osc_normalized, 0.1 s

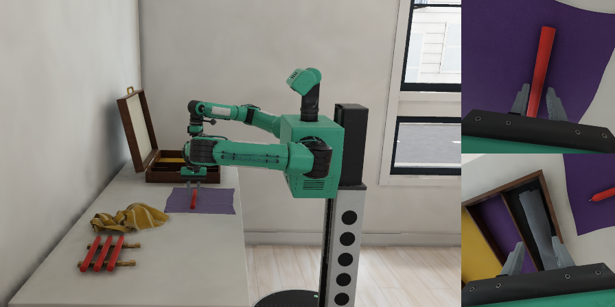R 544 -385 176, 1 0 -100, 17 99 1, 48. L 538 -89 37, 1 0 -100, 100 1 1, 30. Base. Camera 405 1667 686, -2 -97 -25, -100 1 2

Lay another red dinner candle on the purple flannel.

[0.000, 0.000, 0.000, 0.000, 0.000, 0.000, 0.12, 0.011, 0.031, 0.084, 0.000, 0.000, 0.000, 0.45, 0.000, 0.000, 0.000]
